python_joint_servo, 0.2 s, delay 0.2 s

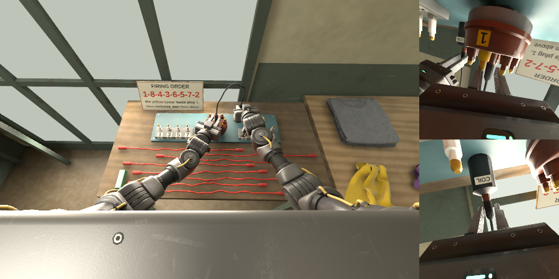R joints 22 6 -28 69 9 -30 18, 702 -160 127, 86 9 -51, -11 99 0, 24. L joints 19 -1 -48 62 18 -7 17, 631 -30 124, 89 -38 -26, 40 92 0, 24. Torso joints 919. Base. Head 0 60. Camera 118 0 818, 50 0 -87, 0 -100 0
right.servo_j([0.379, 0.102, -0.494, 1.197, 0.157, -0.517, 0.312])
right.gripper.move(0.024)
left.servo_j([0.331, -0.026, -0.831, 1.085, 0.314, -0.116, 0.300])
left.gripper.move(0.024)
torso.move(0.919)
base.move(0.000, 0.000, 0.000)
head.move(-0.001, 1.048)

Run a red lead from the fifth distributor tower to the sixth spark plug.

right.servo_j([0.286, 0.162, -0.530, 1.412, 0.198, -0.637, 0.296])
left.servo_j([0.247, 0.072, -0.866, 1.306, 0.343, -0.226, 0.264])
